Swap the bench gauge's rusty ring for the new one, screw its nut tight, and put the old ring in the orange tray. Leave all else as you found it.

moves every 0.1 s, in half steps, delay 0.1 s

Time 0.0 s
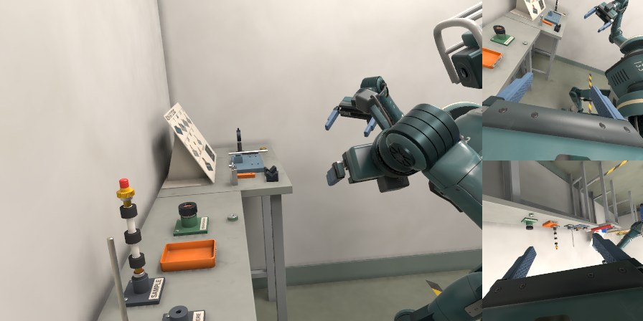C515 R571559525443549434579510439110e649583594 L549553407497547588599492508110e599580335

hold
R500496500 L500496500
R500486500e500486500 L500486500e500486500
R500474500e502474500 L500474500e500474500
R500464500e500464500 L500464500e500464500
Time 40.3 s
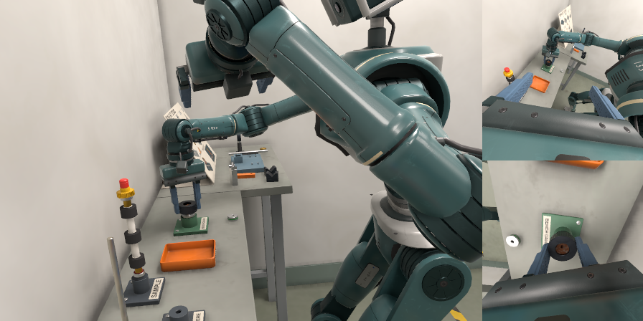C515 R455597488500600500412500452048e505550546 L492514402483547587597491524110e553541338

R502492500498394504500
R502492500496392504500
R504492500496392502500
R504492500496392502500
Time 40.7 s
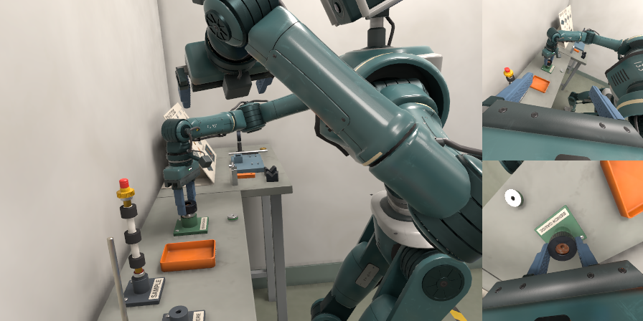C515 R455597488500600501476501403048e504547547 L492514402483547587597491524110e553541338

R504492500496392502500
R504492502496392502500
R504492502496392500500
R504492502496392500500
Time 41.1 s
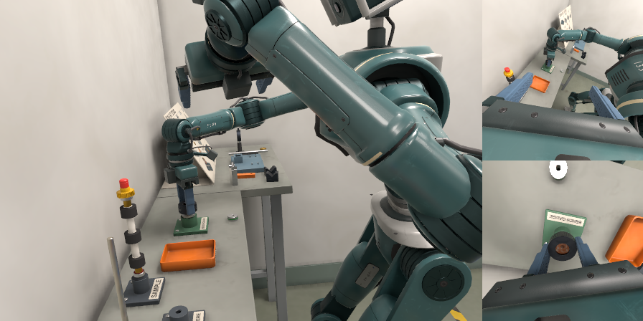C515 R455597488499600501555501416048e503544547 L492514402483547587597491524110e553541338

R504492504496392500500
R504492504498392500500
R504492504498392500500
R502492504500392500500
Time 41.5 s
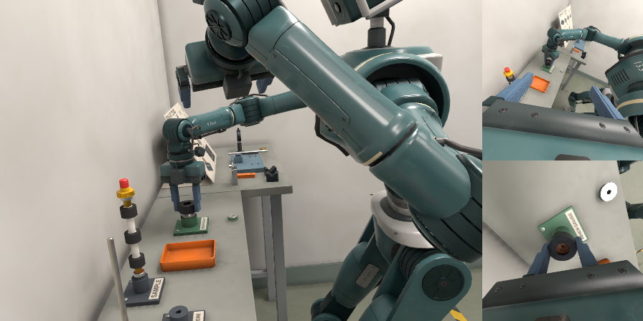C515 R455597488499600500599501485048e503542548 L492514402483547587597491524110e553541338

R502494504500392502500
R502494504500392502500
R500494504498392502500
R500494504498392502500
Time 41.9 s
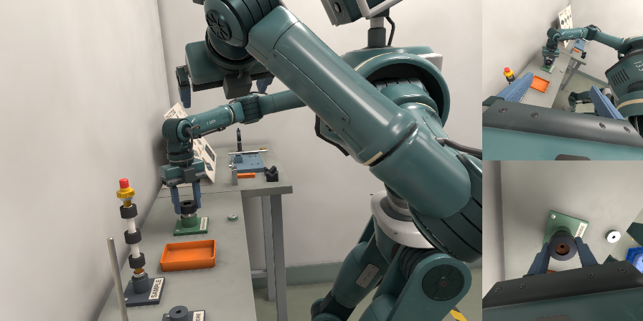C515 R456597488501600500578499563048e502540548 L492514402483547587597491524110e553541338

R500494502498392504500
R500494502498394504500
R500494502496396504500
R500494500496406502500
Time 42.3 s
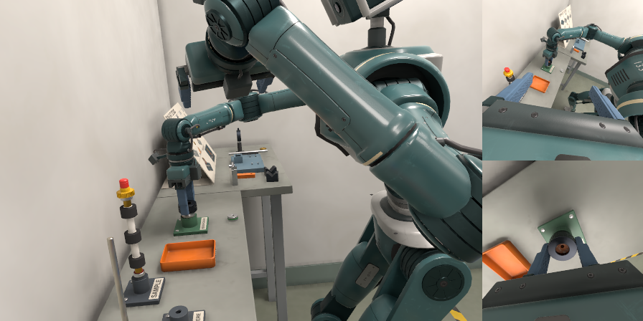C515 R456597488501600501507499600048e502539548 L492514402483547587597491524110e553541338

R500498500498426502500
R500500498500458502500
R500500500
R500498500500498500500
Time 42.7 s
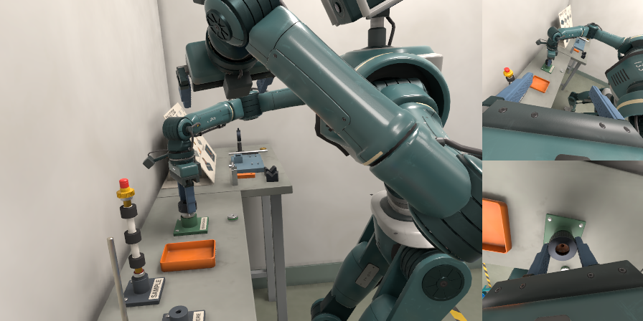C515 R456596489500600500454500589048e502538549 L492514402483547587597491524110e553541338

hold
hold
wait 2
R500482500 L500500500500500500460
R498464504500502500500 L500500500500500500460
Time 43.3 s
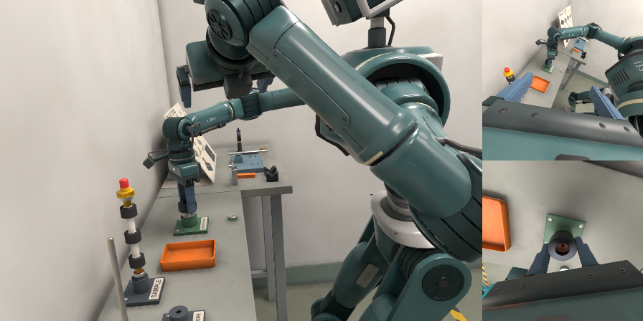C515 R456596489500600500453500588048e502537549 L492514402483547587597491524110e553541338

R491452522498510508500 L500500500500500500460
R486450541497518514500 L500500500500500500460
R481458559495524520500e521490559 L500500502500500500460
R479470569495526522500 L500500500500500500468
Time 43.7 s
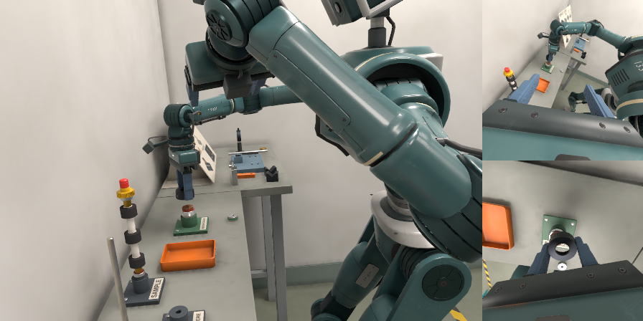C515 R454587493494600499459499591048e503533554 L492514402483547587597491524082e553541338

R476482573495528522500
R474486575495528524500
R474488577495528524500
R476488579495528522500
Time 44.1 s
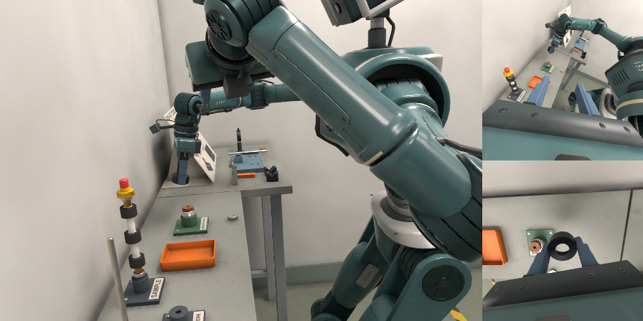C515 R449582509476597497480498598048e511533569 L492514402483547587597491524050e553541338

R478488573495526522500
R479490565495522520500
R486492549497516514500
R490494532500512510500
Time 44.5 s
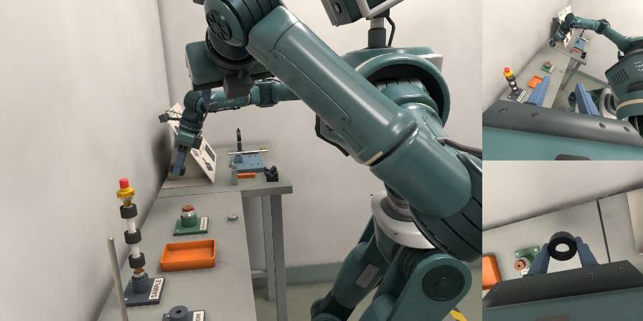C515 R443580525460592499499500600048e519533580 L492514402483547587597491524050e553541338

R495496514
hold
hold
R500500500
L500502500
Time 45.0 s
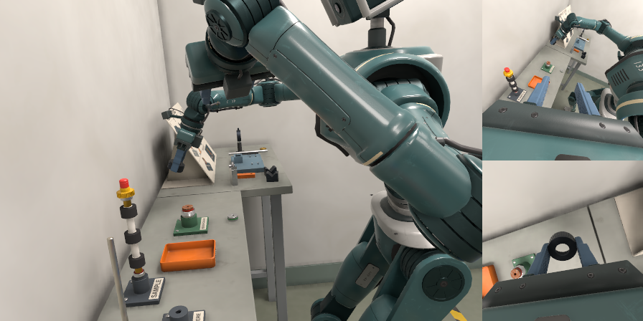C515 R442579530456590501505501600048e521533582 L492514402483547587597491524050e553541338

L496506500500498498500
L490512498502494494500
L484520497502492490500e496514504
L480526497503492488500e488522507
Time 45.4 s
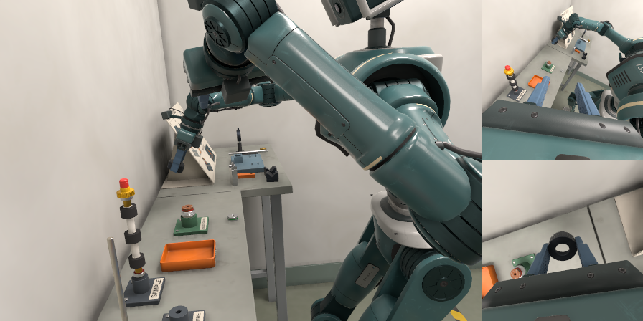C515 R442579530456590501505501600048e521533582 L491516401482547587596488526050e553542338

L474532499503490484500e484526509
L470540503503488482500e486528509
L468546506503486480500e485532511
L465552510503486478500e479534515
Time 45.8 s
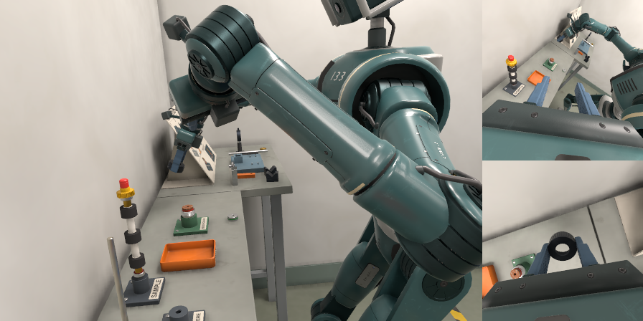C515 R442579530456590501505501600048e521533582 L485524402481547586591476533050e550547340

L461558518503486476500e475536519
L459560528503488474500e469538522
R500500500498500500500 L460562538501488472500e463538526
L460566548497488472500e458536530
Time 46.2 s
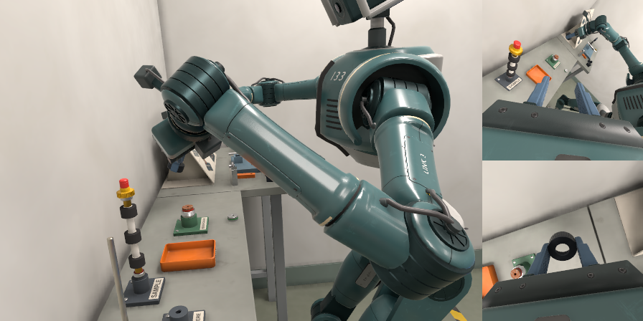C515 R442579530456590501505501600048e521533582 L476537407482549586581457541050e545555344

L461566558495490472500e452532536
L465564568493492474500e448528539
L468562579491494476500e446524541
L472560589487496477500e442518545
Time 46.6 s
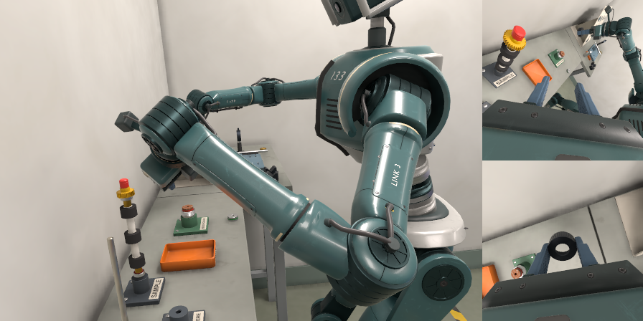C515 R442579530456590501505502600048e521533582 L466554423489556582565442549050e531564354

L477556595483496481500
L483552597481496485500
L489548600479498489500e437498553
L493542598476498493500e437488553
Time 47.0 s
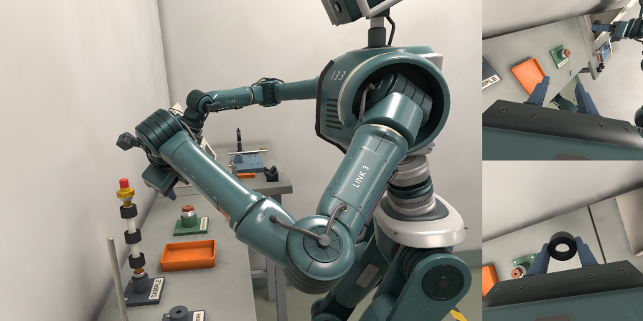C515 R442579530456590501505502600048e521533582 L462566445496569572557442558050e517565366

L495538594474496497500e441482553
L500534588474496501500e445478555
L502530580474498507500e449472554
L500528572473496511500e453468552
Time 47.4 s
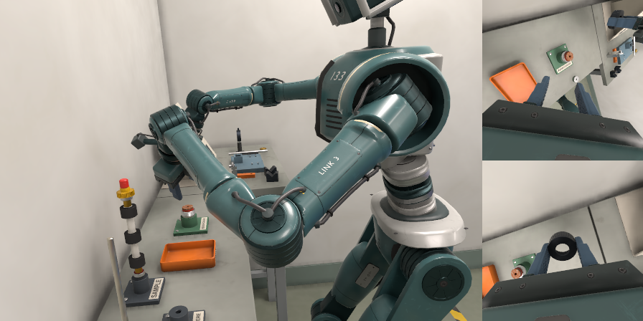C515 R442579530456590501505502600048e521533582 L462573463495581559555453569050e507562375

L501524562473496513500e457466550
L501520554475496515500e462466548
L498518546479496517500e468464544
L496514538481496517500e474466539
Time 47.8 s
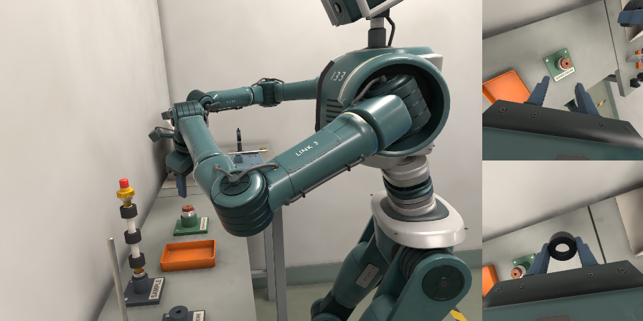C515 R442579530456590501505502600048e521533582 L462578477485590541557473578050e497554387

L497510530483498517500e478468535
L497510526485498517500e482470531
L495508520487498515500e487474525
L495504516491498514500e489478521
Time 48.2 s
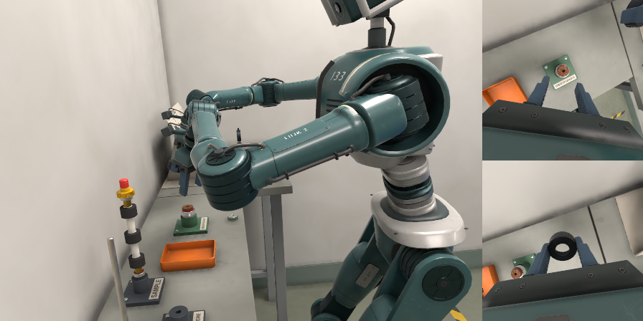C515 R442579530456590501505502600048e521533582 L461581483472592529557491582050e492547395

L496502510493498512500e493486516
L498502508496500508500e495488512
L498500504498500504500
hold
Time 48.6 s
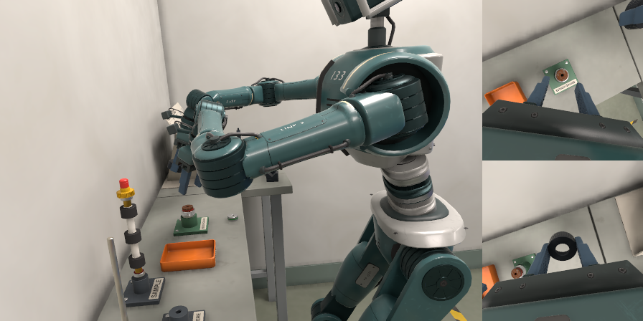C515 R442579530456590500505502600048e521533582 L460582486465591524557500582050e490543399

hold
hold
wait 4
L498510502
L494524506
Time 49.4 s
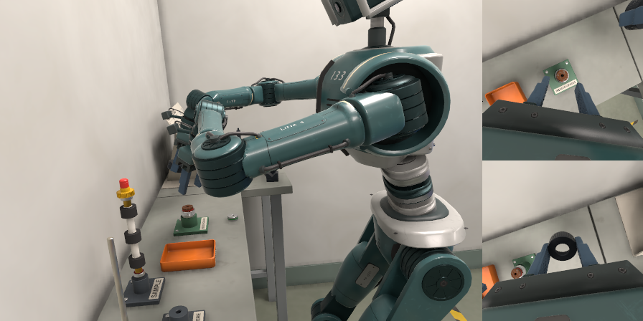C515 R442579530456590500505502600048e521533582 L459582486465591524557500582050e490543399

L490536509
L485544511
L486542509
L488534509
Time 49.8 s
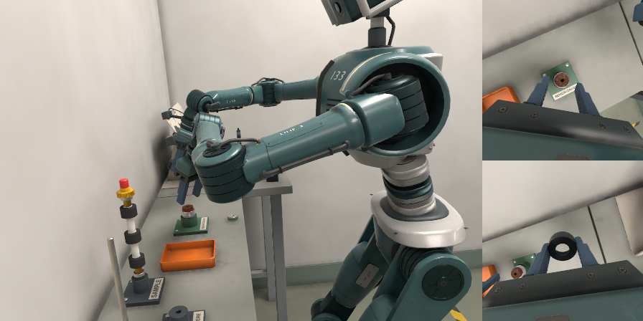C515 R442579530456590501505502600048e521533582 L457590488465591524557500582050e490546401

L492524508
L496516504
hold
L498502500
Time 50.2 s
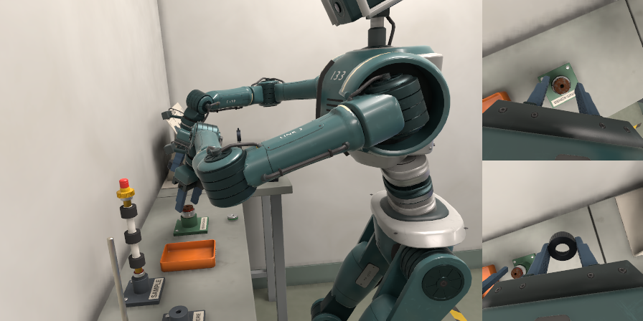C515 R442579530456590500505502600048e521533582 L455595489465591524557500582050e491549402

hold
hold
L502498500500500500460
L502498500500500500460
